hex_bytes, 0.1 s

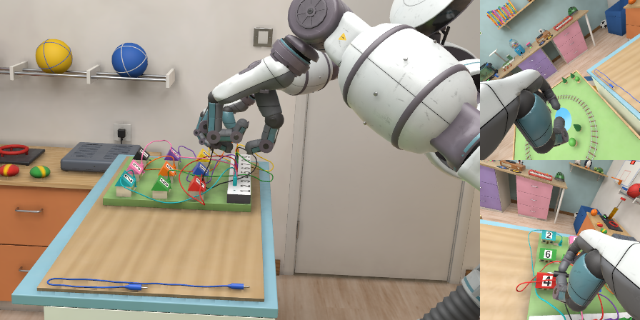R -58 501 1809, -9 96 -25, -94 0 35, 0, tips 24 44 133, 27 71 135, 9 56 80. L 11 282 988, 0 100 1, 100 0 -9, 7, tips 24 -38 133, 26 -78 135, 8 -54 93. Base. Camera 688, 1 28 96, 100 -5 0

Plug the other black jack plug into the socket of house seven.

7657B371180B7AE7EDFFF800800800800800800800800800800800800800800800EFD800800800800800800800800800800800800
